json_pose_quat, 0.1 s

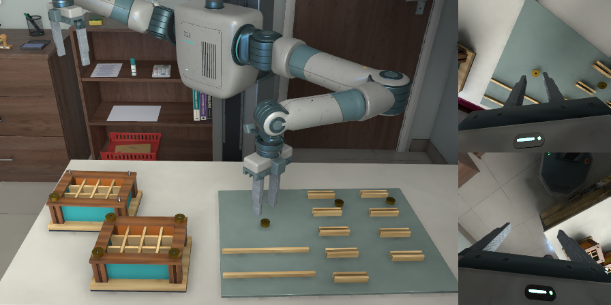R 452 -270 310, 0 0 -100, 0 100 0, 128. L 437 509 78, 1 0 -100, -99 15 -1, 44. Base. Camera 1204 1005 801, -66 -53 -52, -63 77 1
{"right": {"position": [0.452, -0.270, 0.310], "rotation": [0.001, 0.000, -1.000, 0.000], "gripper": 0.128}, "left": {"position": [0.437, 0.509, 0.078], "rotation": [0.003, -0.652, 0.759, -0.002], "gripper": 0.044}, "base": [0.000, 0.000, 0.000]}

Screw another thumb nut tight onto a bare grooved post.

{"left": {"position": [0.433, 0.514, 0.074], "rotation": [0.003, -0.657, 0.754, -0.001]}}
